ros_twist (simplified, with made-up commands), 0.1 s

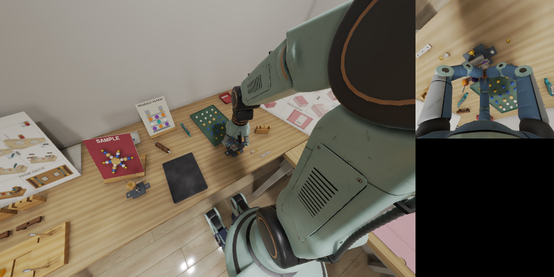R 291 -87 81, 0 -1 -100, 86 51 0, 7, tips 0 -12 131, 10 6 132, -11 6 131. Base. Head -28 55. Camera 44 176 605, 51 -27 -82, -47 -88 0

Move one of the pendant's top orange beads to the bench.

twist: {linear: {x: 0.003, y: 0.000, z: 0.037}, angular: {x: 0.00, y: 0.00, z: 0.00}}
gripper: {position: 0.000}
thumb: {thumb_x: 0.000, thumb_y: 0.000, thumb_z: 0.000}
index: {index_x: 0.000, index_y: 0.000, index_z: 0.000}
middle: {middle_x: 0.000, middle_y: 0.000, middle_z: 0.000}
cmd_vel: {linear: {x: 0.000, y: 0.000}, angular: {z: 0.00}}
head: {pan: 0.00, tilt: 0.00}
